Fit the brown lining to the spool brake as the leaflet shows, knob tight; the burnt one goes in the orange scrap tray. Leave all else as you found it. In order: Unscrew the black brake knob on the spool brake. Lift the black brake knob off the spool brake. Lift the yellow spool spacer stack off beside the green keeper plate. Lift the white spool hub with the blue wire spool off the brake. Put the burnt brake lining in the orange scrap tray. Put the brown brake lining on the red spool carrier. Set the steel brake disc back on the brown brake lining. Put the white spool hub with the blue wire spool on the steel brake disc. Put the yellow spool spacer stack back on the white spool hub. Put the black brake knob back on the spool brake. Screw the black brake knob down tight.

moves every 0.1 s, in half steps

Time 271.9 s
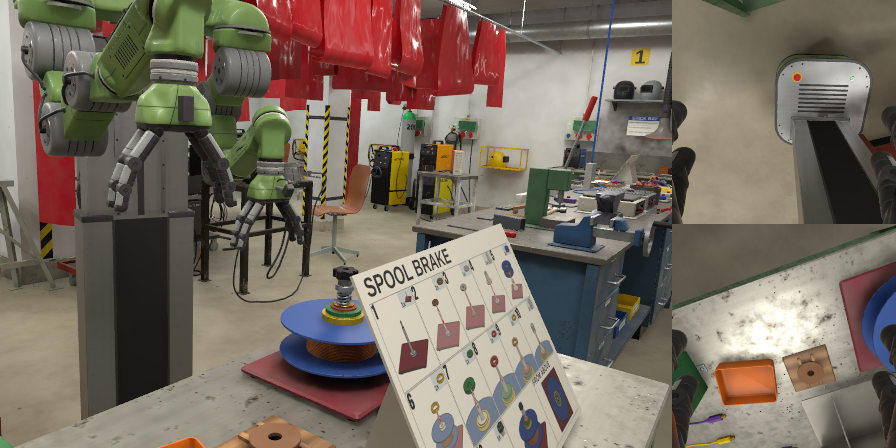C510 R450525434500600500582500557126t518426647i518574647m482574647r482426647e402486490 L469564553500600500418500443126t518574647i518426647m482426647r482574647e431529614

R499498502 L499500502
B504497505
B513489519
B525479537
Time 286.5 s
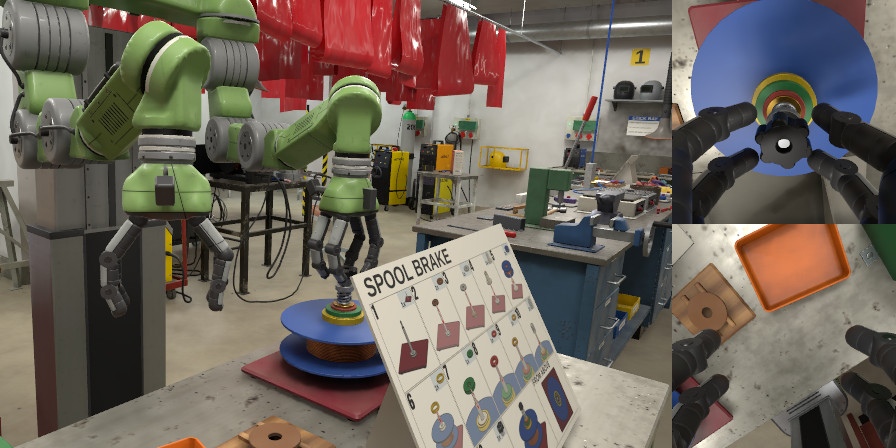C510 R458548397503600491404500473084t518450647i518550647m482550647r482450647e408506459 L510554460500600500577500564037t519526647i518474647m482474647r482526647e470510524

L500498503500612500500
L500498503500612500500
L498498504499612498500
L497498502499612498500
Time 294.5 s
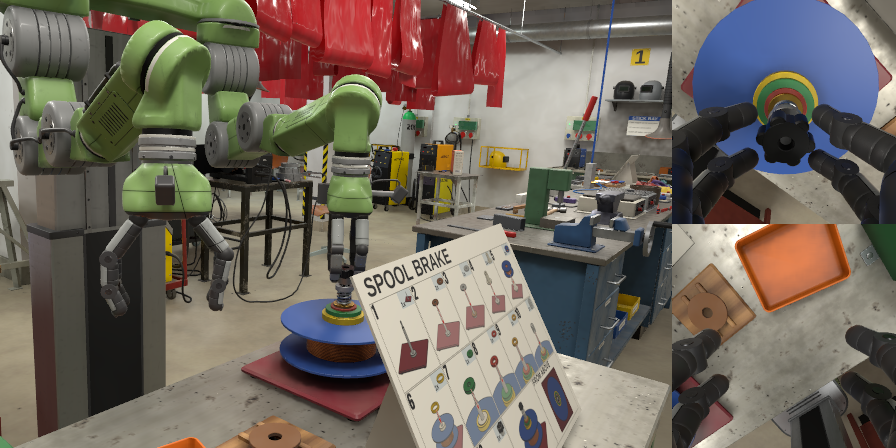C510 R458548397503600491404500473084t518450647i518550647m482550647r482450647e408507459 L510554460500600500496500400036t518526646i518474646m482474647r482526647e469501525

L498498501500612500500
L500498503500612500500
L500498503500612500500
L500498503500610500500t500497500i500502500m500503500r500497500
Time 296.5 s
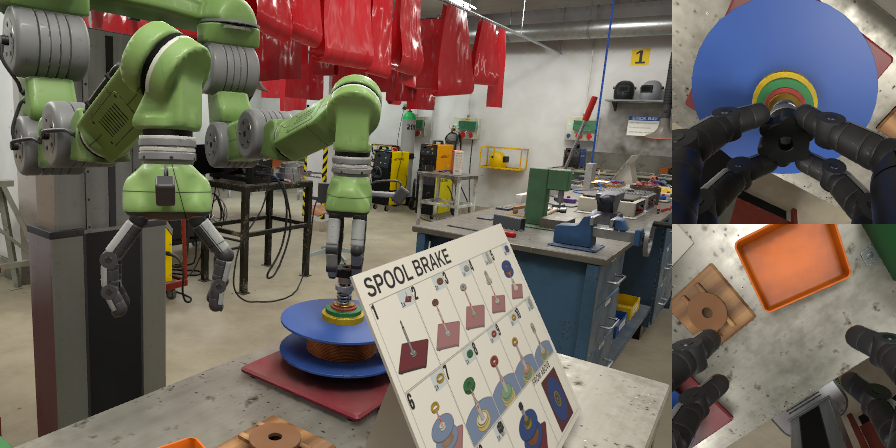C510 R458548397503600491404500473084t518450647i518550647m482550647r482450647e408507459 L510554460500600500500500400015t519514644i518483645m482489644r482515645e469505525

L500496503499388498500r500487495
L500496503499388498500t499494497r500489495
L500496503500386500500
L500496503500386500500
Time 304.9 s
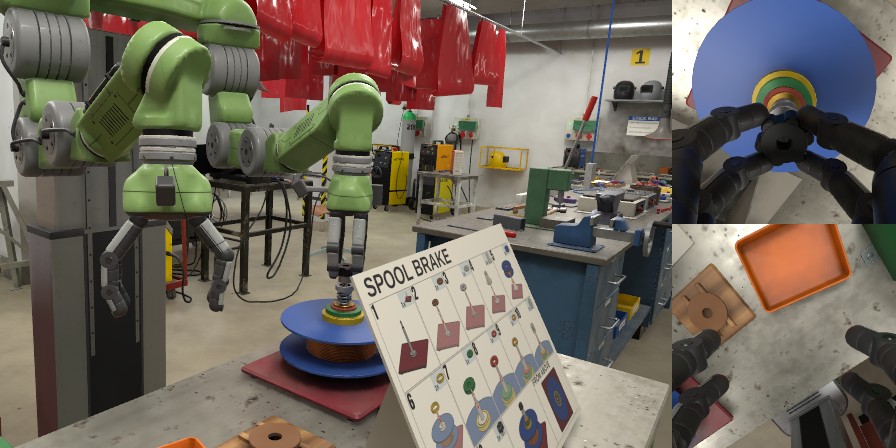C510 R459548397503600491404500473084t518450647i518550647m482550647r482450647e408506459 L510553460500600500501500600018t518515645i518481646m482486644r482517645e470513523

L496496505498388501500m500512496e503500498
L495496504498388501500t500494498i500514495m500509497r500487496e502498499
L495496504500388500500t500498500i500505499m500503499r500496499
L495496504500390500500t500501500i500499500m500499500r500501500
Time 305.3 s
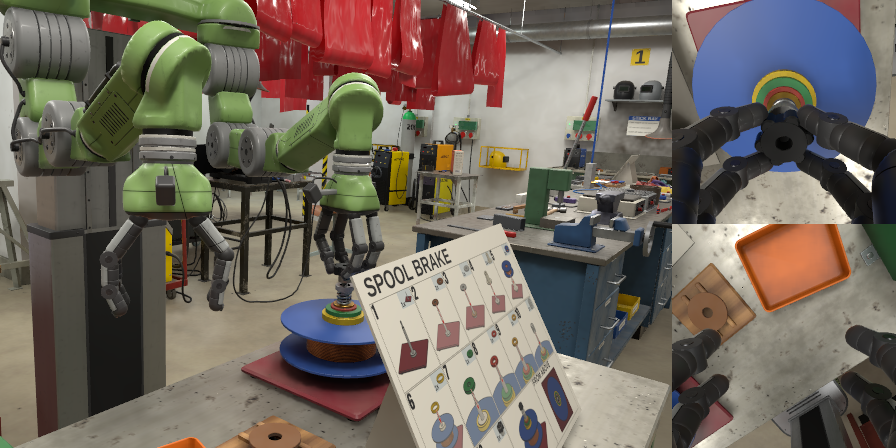C510 R458548397503600491404500473084t518450647i518550647m482550647r482450647e408506459 L510553460500600500434500575019t518516645i518481646m482486645r482517646e470514523

L497498502500402500500t500501500i500499500m500499500
L497498502500420500500t500502499i500499499m500499499r500502499
L497498502500444500500t500502500i500498500m500498500r500502500
L498498504500466500500t500505500i500496500m500495500r500505500
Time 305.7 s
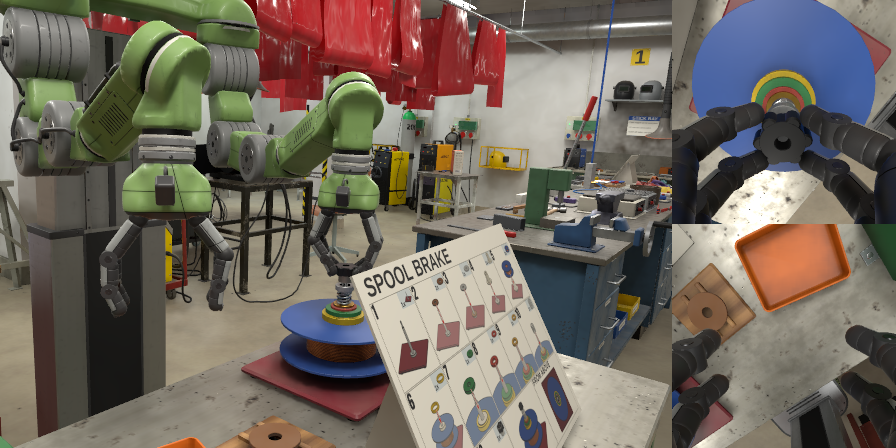C510 R458548397503600491404500473084t518450647i518550647m482550647r482450647e408506459 L510553460500600500401500514024t518518645i518479646m482481645r482519645e471517521

L498500504500494500500t500506501i500496500m500493501r500506501
L498500504500520500500t500506501m500492501
L500498503500546500500t500504501i500498500m500495501
L500498503500568500500t500502501m500498501
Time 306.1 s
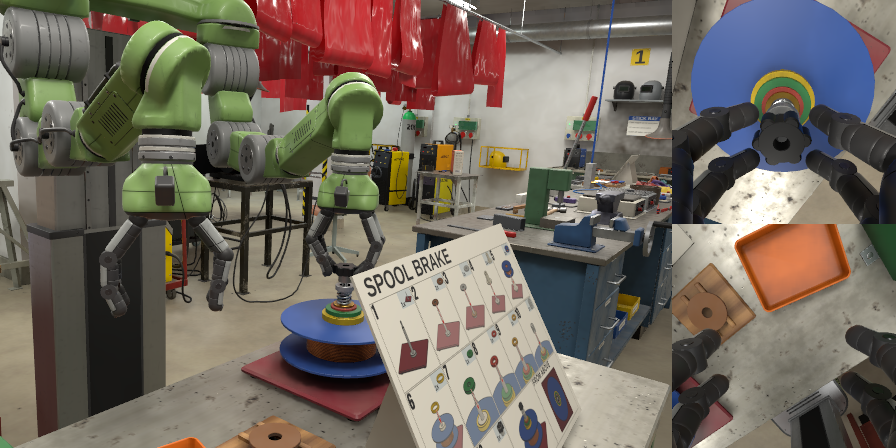C510 R458548397503600491404500473084t518450647i518550647m482550647r482450647e408506459 L510553460500600500403500525034t518525646i518475646m482474646r482525646e471516522

L500498503500590500500r500501500
L500498503500604500500
L500498503500610500500
L500500503500612500500
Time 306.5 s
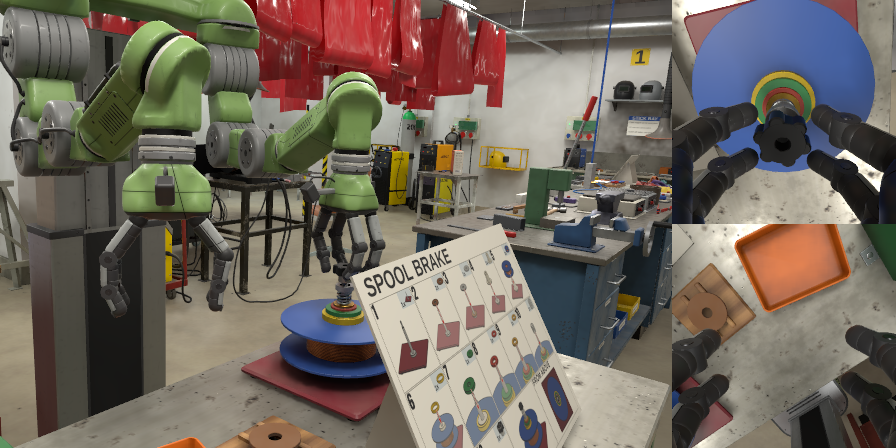C510 R458548397503600491404500473084t518450647i518550647m482550647r482450647e408506459 L510553460500600500445500583035t518526647i518474646m482474647r482525646e470513523

L500498503500612500500
L500498503500612500500
L500498503500612500500
L498498504500612500500
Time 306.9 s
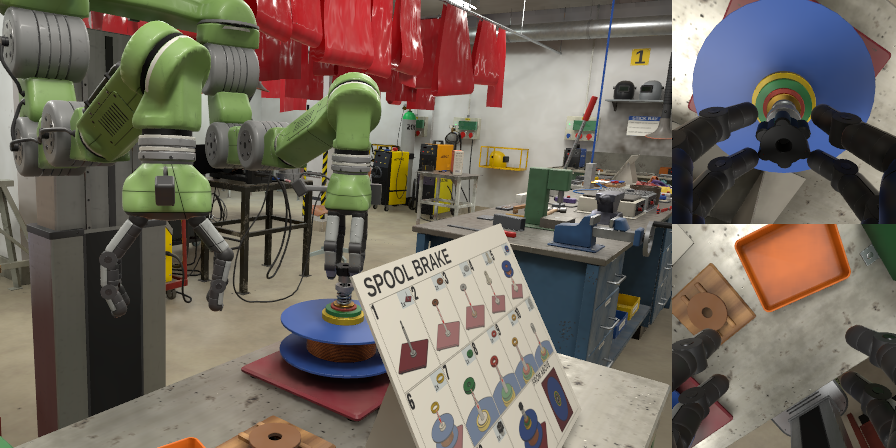C510 R458548397503600491404500473084t518450647i518550647m482550647r482450647e408506459 L510553460500600500525500597035t518526647i518474646m482474647r482526646e469510524

L498498504500612500500
L500498503500612500500
L500498503500612500500
L500498503500612500500
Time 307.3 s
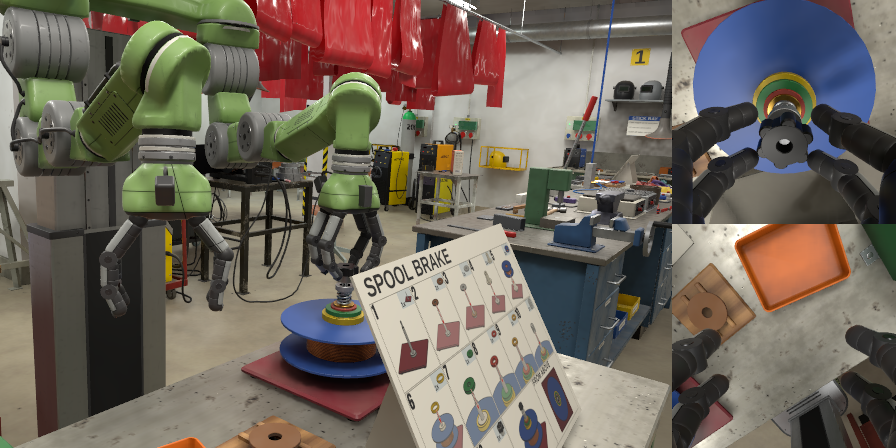C510 R458548397503600491404500473084t518450647i518550647m482550647r482450647e408506459 L510553460500600500589500546035t518526647i518474646m482474647r482526646e469506524

L500498503500612500500
L500498503499612498500e500490500
L500498503499612498500e500498497
L497500502502612499500e502502496
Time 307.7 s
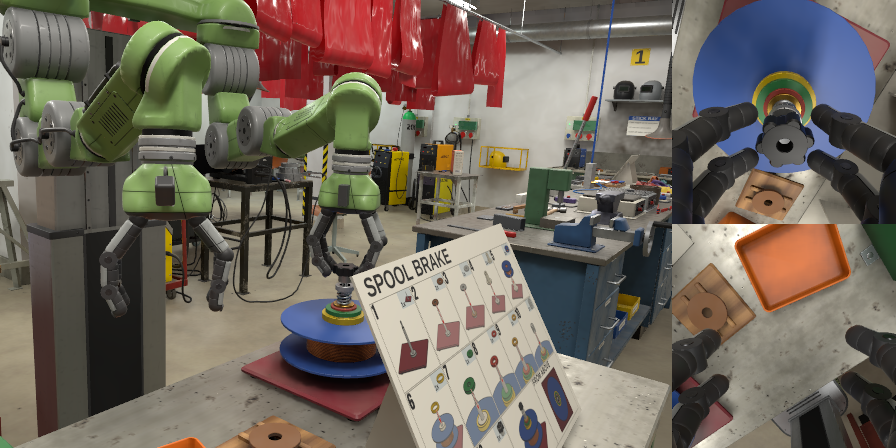C510 R458548397503600491404500473084t518450647i518550647m482550647r482450647e408506459 L510553460500600499594500465035t518526647i518474646m482474647r482526646e469503525

L497498502502612499500e502502496
L500498503500612500500
L500498503500612500500e502496499
L500498503500612500500
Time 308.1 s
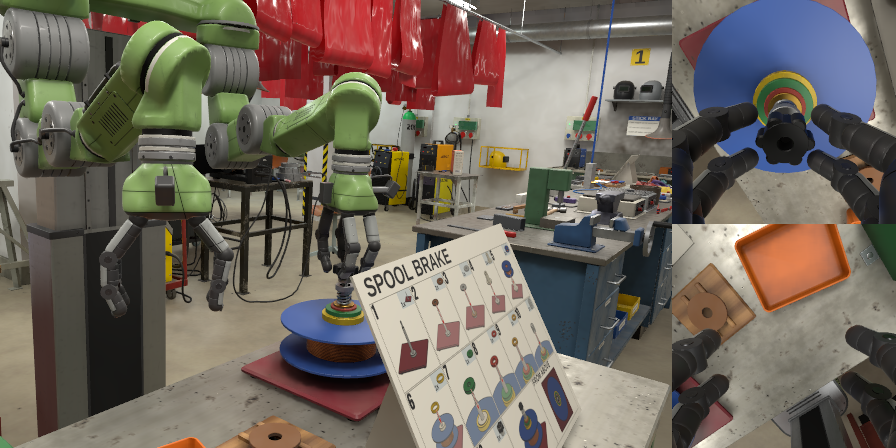C510 R458548397503600491404500473084t518450647i518550647m482550647r482450647e408507459 L510553460500600500537500407035t518526647i518474646m482474647r482526646e469503525

L498500504500612500500
L500498503500612500500
L500498503500612500500
L500498503500612500500
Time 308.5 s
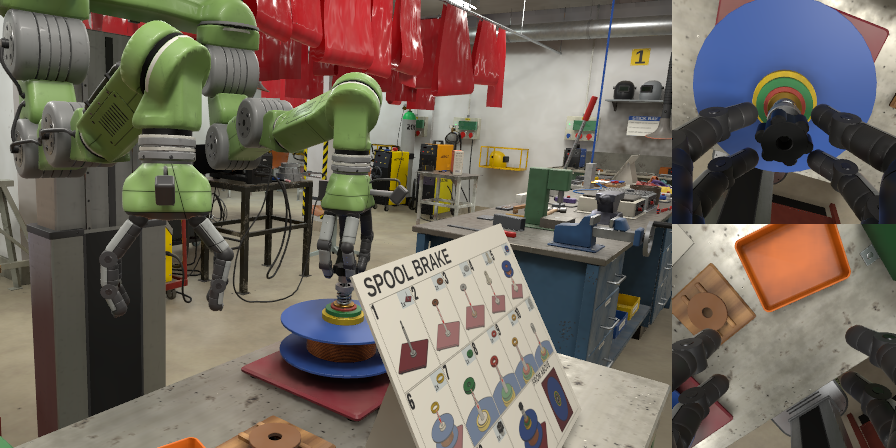C510 R458548397503600491404500473084t518450647i518550647m482550647r482450647e408507459 L510553460500600500456500410035t518526647i518474646m482474647r482526646e468499525

L500498503500612500500
L500498503500612500500t500497500i500502500m500503500r500498500
L498498504500606500500t500492500i500508500m500509500r500492500
L498500504500592500500t500497500i500503500m500503500r500498500
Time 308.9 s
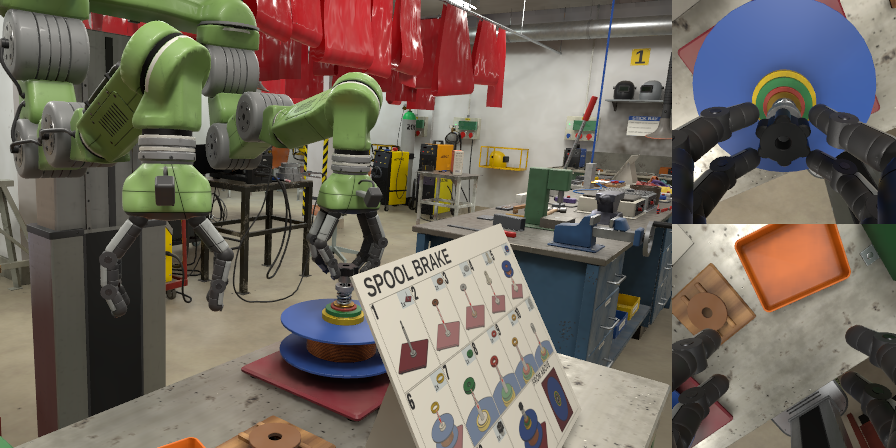C510 R458548397503600491404500473084t518450647i518550647m482550647r482450647e408507459 L510553460500600500407500462033t518524647i518475646m482475647r482525646e468497525

L500498503500556500500t500495499i500507499m500508498r500493499
L500498503500520500500t500492497i500512496m500513495r500487496
Lt500485495i500520493m500521492r500479493
Lt500489496i500514495m500516494r500487495
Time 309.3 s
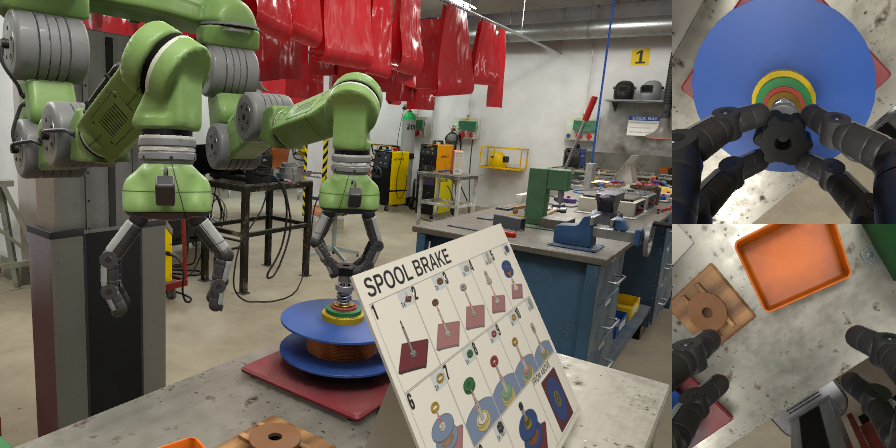C510 R458548397503600491404500473084t518450647i518550647m482550647r482450647e408507459 L510553460500600500400500496019t518518646i518483645m482483645r482515645e468497525

L500498503498494501500t500489496
L500498503500460500500i500514495
L498498501500424500500r500488496
L498498501499400498500t500488496i500515495m500516494r500487495
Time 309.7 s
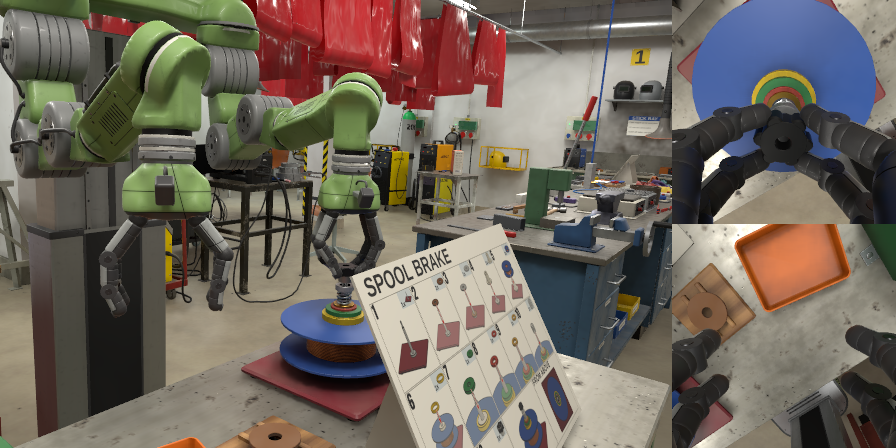C510 R458548397503600491404500473084t518450647i518550647m482550647r482450647e408507459 L510553460500600500403500476019t519518646i518484645m482483645r482515645e468498525

L500498503499392498500t500488495i500515494m500517493
L500498503500388500500
L500498503498386501500m500516494
L500498503500388500500
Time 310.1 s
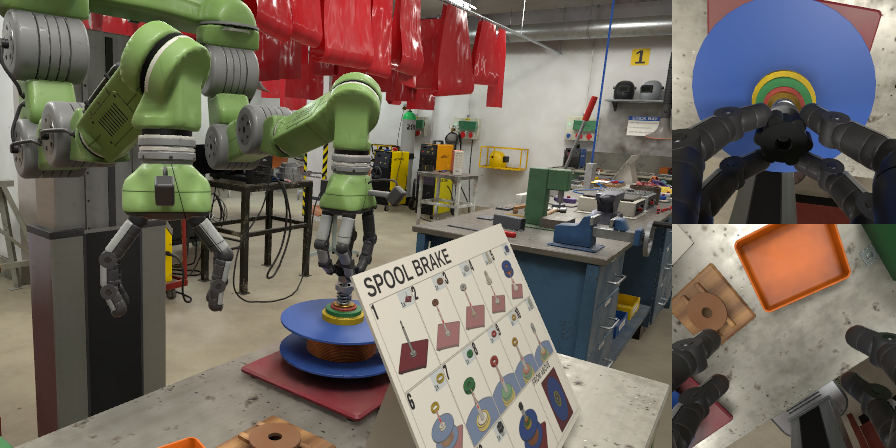C510 R458548397503600491404500473084t518450647i518550647m482550647r482450647e408507459 L510553460500600500459500409018t519518646i518484645m482483645r482515645e469504525

L500498503500388500500
L498498504500388500500
L499498506500388500500
L499498506500388500500
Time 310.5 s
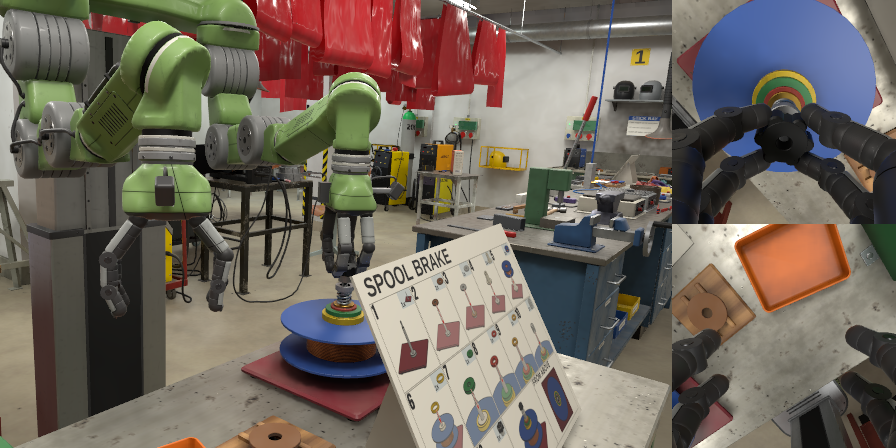C510 R458548397503600491404500473084t518450647i518550647m482550647r482450647e408507459 L510553459500600500540500408018t519518646i518484645m482483645r482515645e469508524

L499498506500388500500
L499498506500388500500
L499498506500388500500
L499498506500386500500e504506495
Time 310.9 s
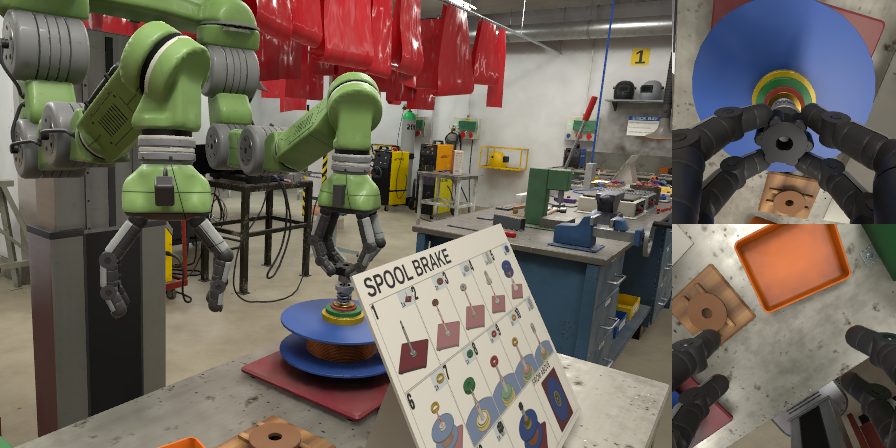C510 R458548397503600491404500473084t518450647i518550647m482550647r482450647e408507459 L510553459500600500595500468018t519518646i518484645m482483645r482515645e470513523

L498498507500386500500e503498498
L498498507500388500500e503498498
L498498507500388500500t499487495r501486494e505500496
L498498507498388501500e503498498
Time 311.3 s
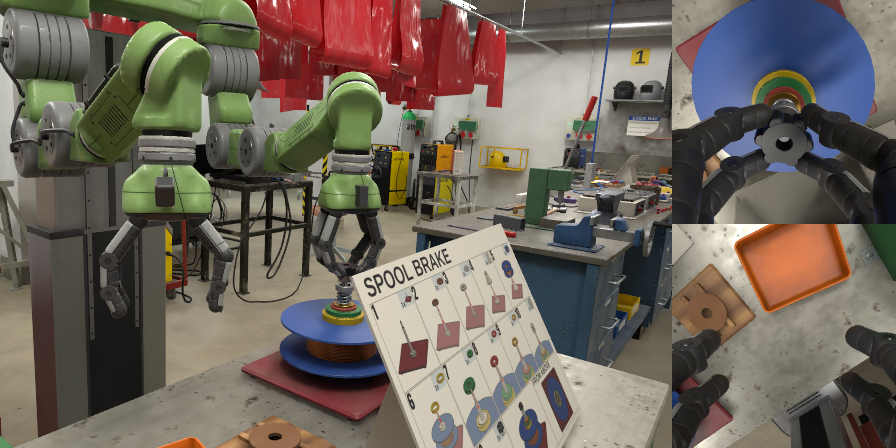C510 R458548397503600491404500473084t518450647i518550647m482550647r482450647e408507459 L510553459501600500587499550018t519518646i518484645m482483646r482515645e470513523

L496498505498388501500e503496498
L496498505500388500500e502496496
L496498505500388500500e505498496
L496498505498388501500e505500496
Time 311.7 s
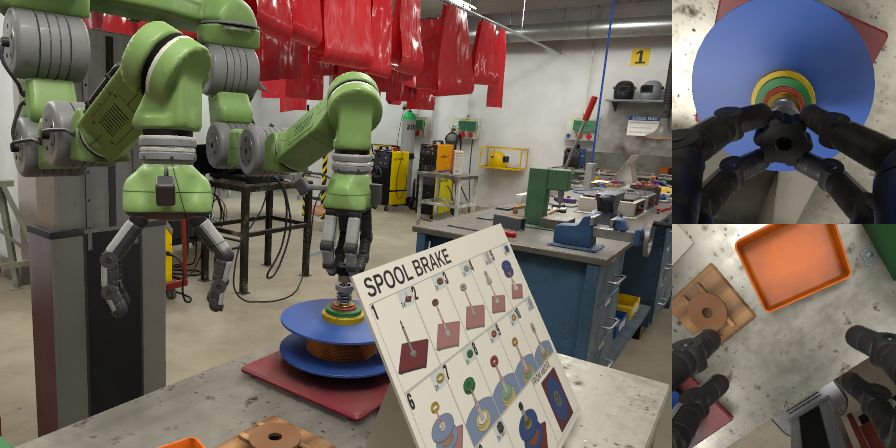C510 R458548397503600491404500473084t518450647i518550647m482550647r482450647e408507459 L510553460501600500521500598018t518518646i518484645m482483646r482515645e470513523

L496498505498388501500e503500498
L496498505498388501500e503498498
L495498504500388500500t500491496i500511496m500513495r500490496e504500495
L495498504500388500500t500497499i500504499m500505499r500497499e502502496
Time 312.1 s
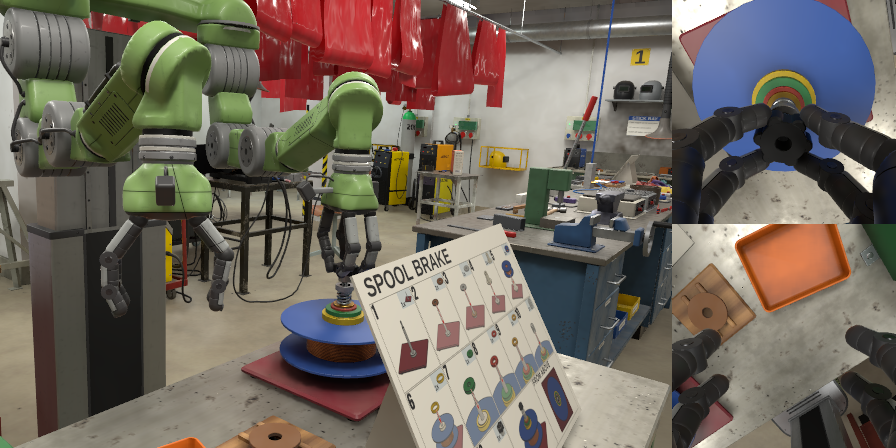C510 R458548397503600491404500473084t518450647i518550647m482550647r482450647e408507459 L510553460500600500442500581018t518518646i518484645m482483646r482514645e470513523

L497498502498390501500t500501500i500499500m500499500r500501500
L497498502498402501500t500501500r500502500
L497498502500420500500t500502500i500499500m500499500r500502500
L498498504500444500500t500502500i500498500m500499500r500503500
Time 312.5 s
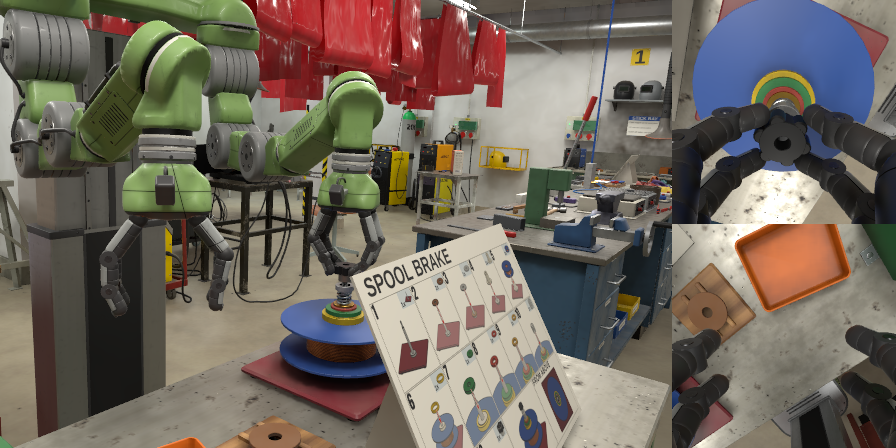C510 R458548397503600491404500473084t518450647i518550647m482550647r482450647e408507459 L510553460500600500403500523022t518520646i518483645m482479646r482516645e470516522

L500498503500464500500t500505500i500494500m500496499r500506500
L500498503500482500500i500491501m500495500r500507501
Li500491501m500495500r500506501
Li500495501m500497501r500504502
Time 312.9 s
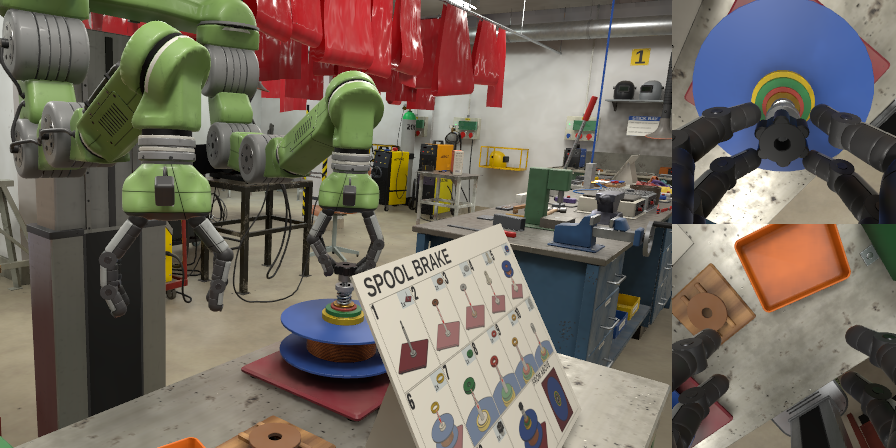C510 R458548397503600491404500473084t518450647i518550647m482550647r482450647e408507459 L510553460500600500400500506034t518525646i518475646m482475646r482523645e471516521

Li500499500r500503501
L500500503500506500500
L500500503500530500500i500501500
L500498503500558500500t500501501
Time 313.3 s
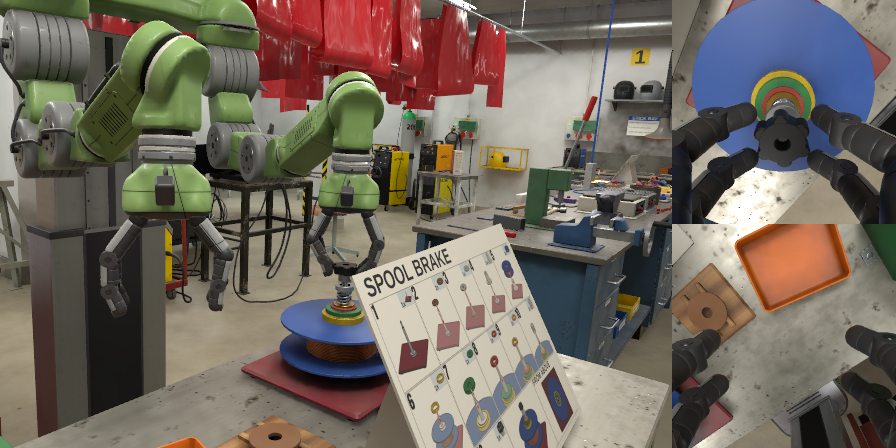C510 R458548397503600491404500473084t518450647i518550647m482550647r482450647e408507459 L510553460500600500401500515036t518525646i518474646m482474647r482526647e471516522

L498498504500582500500
L498498504500596500500
L500498503500602500500
L500498503500602500500
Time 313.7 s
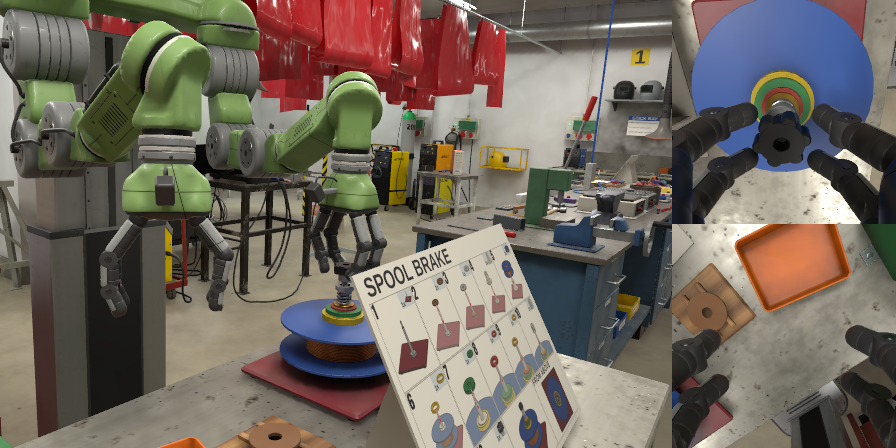C510 R458548397503600491404500473084t518450647i518550647m482550647r482450647e408507459 L510553460500600500432500574036t518526647i518474646m482474647r482526647e470513522

L500498503500602500500
L500498503500602500500
L500498503500602500500
L498500504500602500500
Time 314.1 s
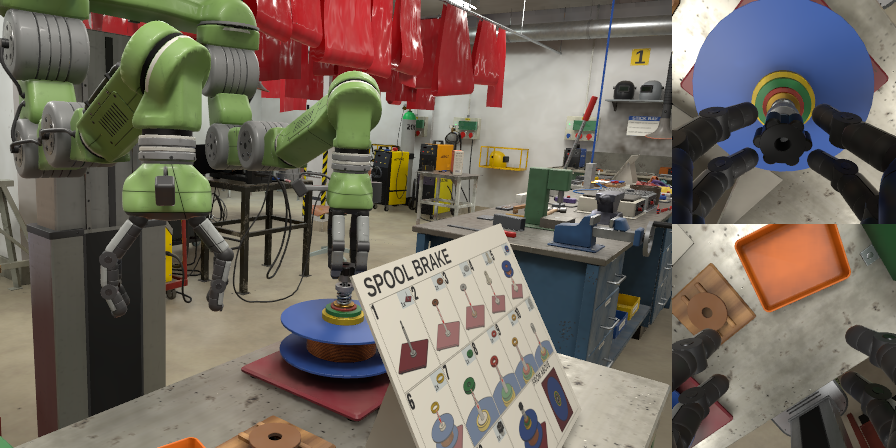C510 R458548397503600491404500473084t518450647i518550647m482550647r482450647e408507459 L510553460500600500502500600036t518526647i518474646m482474647r482526647e470510523

L498500504500602500500
L500498503500604500500
L500496503500604500500
L498498501500602500500
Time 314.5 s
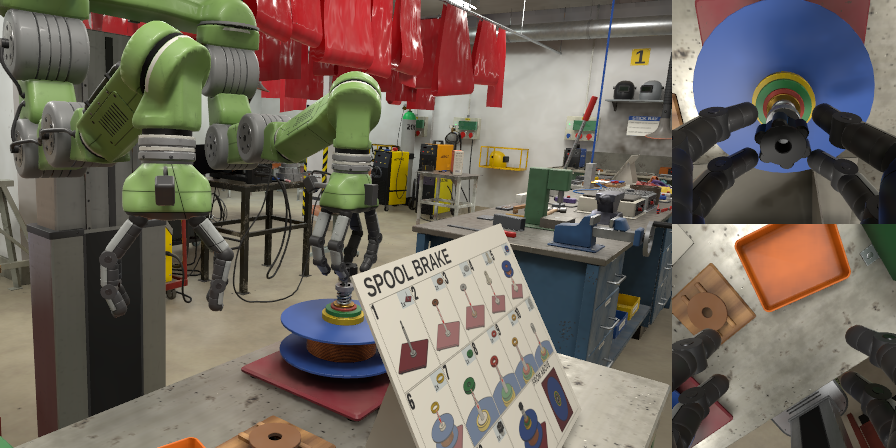C510 R458548397503600491404500473084t518450647i518550647m482550647r482450647e408507459 L510553460500600500571500570036t518526647i518474646m482474647r482526647e469506524

L498500501500602500500
L500498503500602500500
L498498504500602500500e498492501
L498498504499600498500t500496500i500502500m500503500r500497500
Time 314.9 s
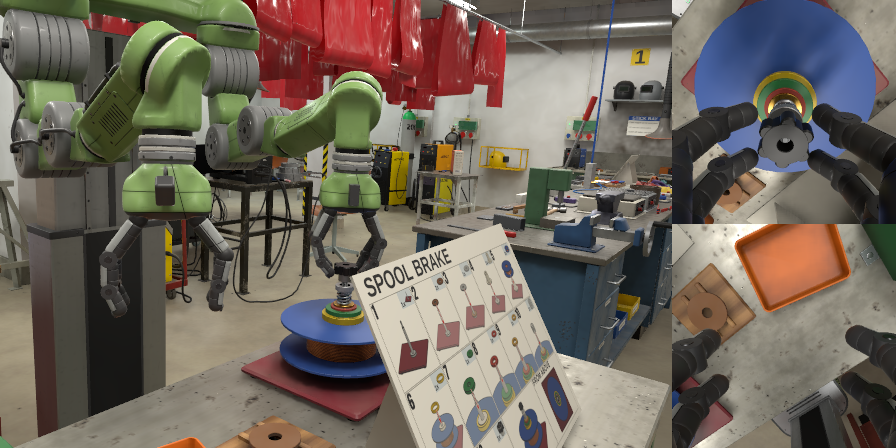C510 R458548397503600491404500473084t518450647i518550647m482550647r482450647e408507459 L510553460500600500600500502036t518526647i518474646m482474647r482526647e469503525

Re503498498 L500498503499590498500t500491500i500508500m500509500r500492500e500504497
L500498503502574499500t500489500i500511500m500512500r500489500
L500500503502542499500t500496499i500505499m500506499r500494499
L498498501500514500500t500494497i500508497m500508496r500491496
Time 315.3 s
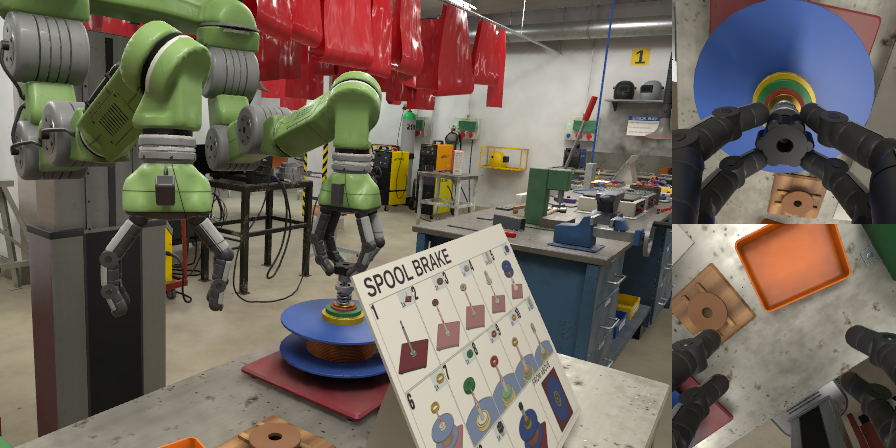C510 R458548397503600491404500473084t518450647i518550647m482550647r482450647e408507459 L510553460500600500588500453020t519518647i518482646m482481647r482519647e469503525

Lt500493495i500510495m500512494r500488494
Lt500495497i500507497m500508496r500491496
L497496502500496500500t500494497i500508497m500510496r500489496
L497494502499470498500t499496499i500505499m500507498r500492498
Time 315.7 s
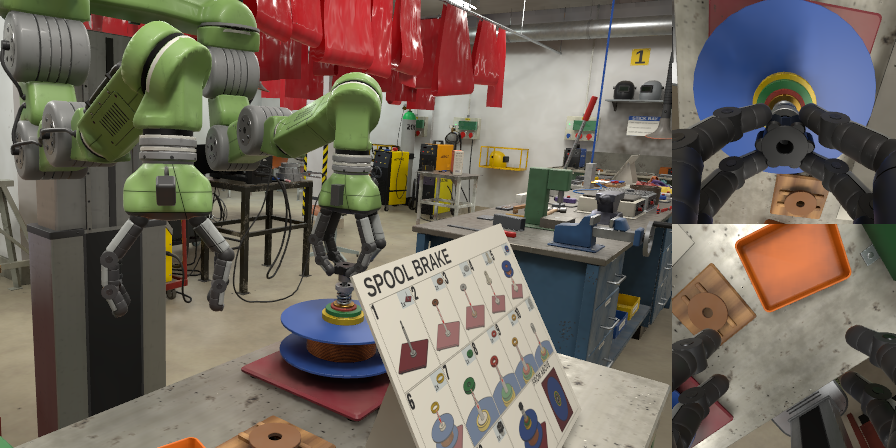C510 R459548397503600491404500473084t518450647i518550647m482550647r482450647e408507459 L510553460500600500587500451018t519517645i518484645m482482645r482518645e469503525

L497494502499442498500t499494498i500506498m500509497r500490496
L497494502498418501500t500493498i500508497m500511496r500488496
L498496501498404501500t500494498i500506498m500510497r500490497
L498496501500398500500t500493498i500507498m500511496r500488496
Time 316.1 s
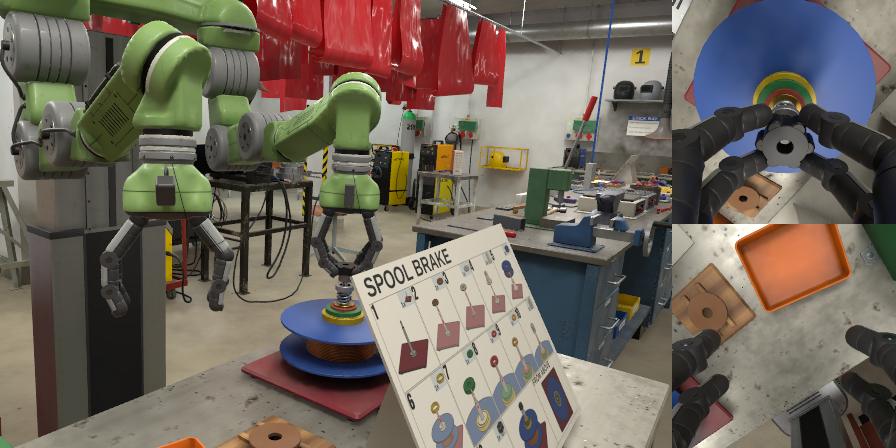C510 R458548397503600491404500473084t518450647i518550647m482550647r482450647e408507459 L510553460500600500600500505017t519517646i518484645m482482646r482518646e469507524

L500494503500398500500t500492497i500509497m500513495r500487495
L500496503500396500500
L500496503500396500500
L500494503499398498500
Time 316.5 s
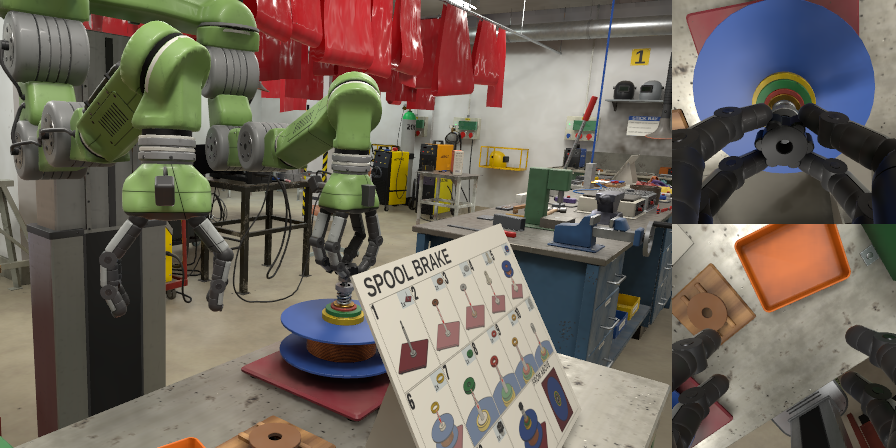C510 R458548397503600491404500473084t518450647i518550647m482550647r482450647e408507459 L510553460500600500568500573017t519517646i518484645m482482646r482517646e470511523

L500494503499398498500e500506497
L500494503500398500500
L498498504498398501500e505500496
L498500504498398501500e503500500
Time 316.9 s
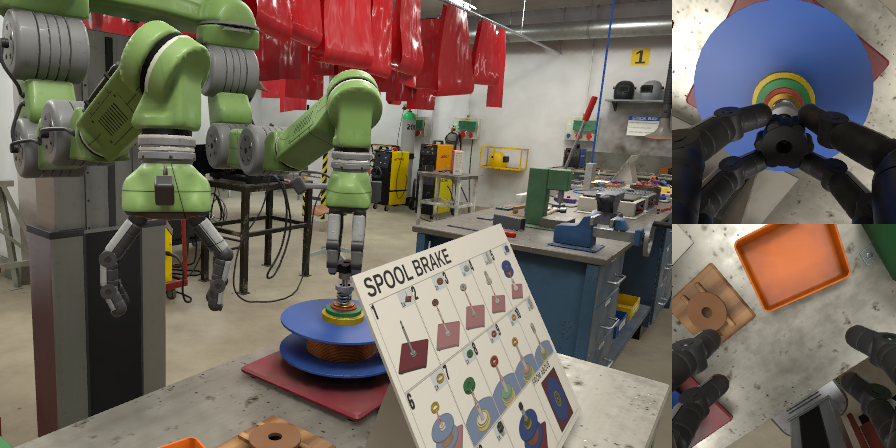C510 R458548397503600491404500473084t518450647i518550647m482550647r482450647e408506459 L510552460500600500499500600017t519516645i518484645m482482646r482517645e470512522

L501500504500396500500e502498499
L501500504500396500500e503500498
L498498504500398500500e503500498
L499498506500398500500
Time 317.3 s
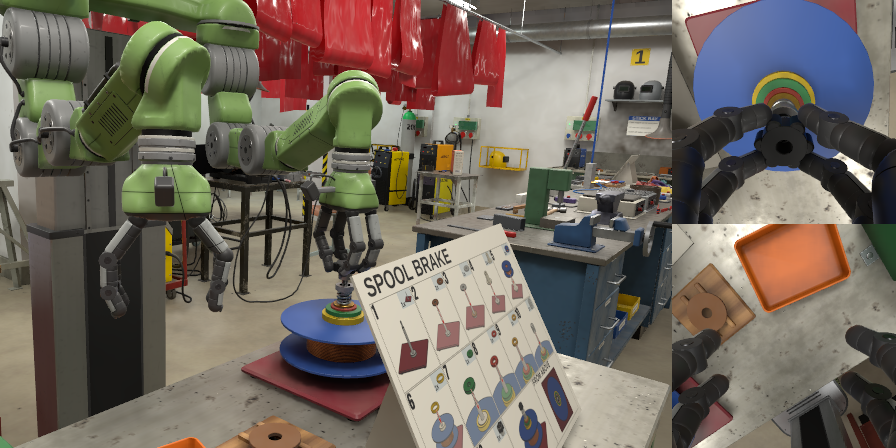C510 R458548397503600491404500473084t518450647i518550647m482550647r482450647e408506459 L510552459500600500430500571017t519516645i518484645m482482646r482517645e470512522

L499498506499400498500
L499498506499410498500
L499498506500426500500e504508495
L498496504498456501500
